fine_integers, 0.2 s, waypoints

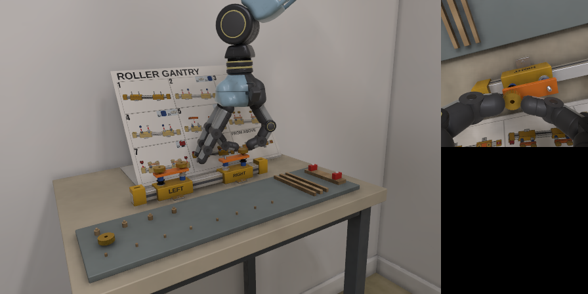R 703 -471 71, 0 0 -100, 92 39 0, 18, tips 0 -24 158, 30 103 174, 0 18 160, -30 100 174. Camera 618 261 272, 18 -95 -26, -98 -17 -5
70307,-47094,7088,17356,26181,32,1784,0,-2354,15810,3034,10285,17356,0,1760,15994,-3034,10030,17444

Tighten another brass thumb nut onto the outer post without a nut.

70213,-47171,7063,11858,29098,37,2074,0,-2496,15808,3034,10505,17230,0,1959,15994,-3034,9992,17464
